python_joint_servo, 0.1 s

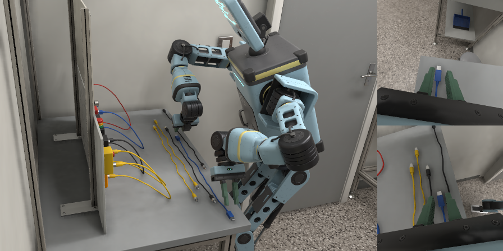R joints 123 -3 -119 105 -85 99 1, 377 -80 59, 13 -63 -76, -98 -20 0, 24. L joints 125 82 -131 143 -125 109 -19, 263 462 59, -7 63 -78, 99 12 0, 24. Torso joints 444. Base. Camera 601 1469 848, -15 -88 -44, -99 13 7
right.servo_j([2.145, -0.044, -2.085, 1.824, -1.491, 1.725, 0.023])
right.gripper.move(0.024)
left.servo_j([2.190, 1.423, -2.284, 2.488, -2.173, 1.902, -0.340])
left.gripper.move(0.024)
torso.move(0.444)
base.move(0.000, 0.000, 0.000)

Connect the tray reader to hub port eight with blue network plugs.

right.servo_j([2.116, -0.049, -2.111, 1.800, -1.520, 1.707, 0.016])
left.servo_j([2.078, 1.390, -2.220, 2.438, -2.173, 1.884, -0.280])
